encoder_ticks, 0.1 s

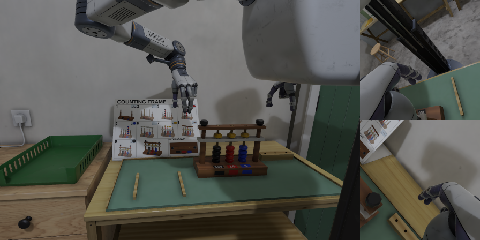R joints 56 65 -72 130 42 -64 52, 462 -207 280, 0 -1 -100, 95 31 -1, 89, tips 15 -5 124, 24 99 126, 7 99 125, -10 40 66, -21 39 60. L joints 84 43 -99 92 119 -93 -116, 443 202 281, 0 0 -100, 95 30 0, 90, tips 15 6 125, 23 -99 125, 7 -99 126, -10 -40 66, -21 -39 59. Torso joints 876. Base. Camera -254 295 411, 96 -13 -25, -13 -99 2
2680,2791,1227,3527,2528,1321,2638,89,15,-5,124,24,99,126,7,99,125,-10,40,66,-21,39,60,3005,2541,926,3095,3400,988,731,90,15,6,125,23,-99,125,7,-99,126,-10,-40,66,-21,-39,59,876,0,0,2048

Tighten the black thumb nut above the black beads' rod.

2691,2870,1231,3492,2647,1435,2460,89,15,-6,125,24,98,126,7,99,125,-10,40,65,-21,39,60,3002,2616,938,3114,3407,998,757,90,15,6,124,23,-99,126,7,-99,126,-10,-40,65,-21,-39,60,876,0,0,2048
